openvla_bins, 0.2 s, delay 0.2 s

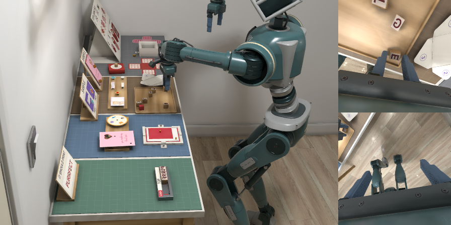R 224 -428 2246, -4 86 51, 49 -43 76, 110. L -15 -133 2265, -4 86 51, -27 -50 82, 33. Base. Camera 1069, 4 -86 -51

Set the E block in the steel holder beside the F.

128 128 128 128 128 128 255 128 128 128 128 128 128 30 128 128 128
